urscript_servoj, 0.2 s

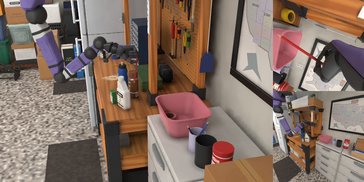R joints -39 10 126 -12 -64 -66, 437 363 1272, 91 7 -40, -8 100 0, 0, tips 17 39 104, 20 53 103, 7 32 70, -8 29 64, -17 31 57. Torso joints 476. Base. Camera 1671 -557 1857, -72 53 -44, 60 80 -3
servoj([-0.6748, 0.1735, 2.2013, -0.2096, -1.1235, -1.1570])
rq_move(255)
set_thumb([0.017, 0.039, 0.104])
set_index([0.020, 0.053, 0.103])
set_middle([0.007, 0.032, 0.070])
set_ring([-0.008, 0.029, 0.064])
set_little([-0.017, 0.031, 0.057])
set_torso([0.476])
set_base([0.000, 0.000, 0.0000])

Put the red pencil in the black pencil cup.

servoj([-0.6712, 0.1746, 2.2006, -0.2194, -1.1234, -1.1497])
rq_move(254)
set_thumb([0.018, 0.046, 0.099])
set_index([0.021, 0.048, 0.100])
set_ring([-0.008, 0.028, 0.064])
set_base([0.037, -0.018, 0.0210])
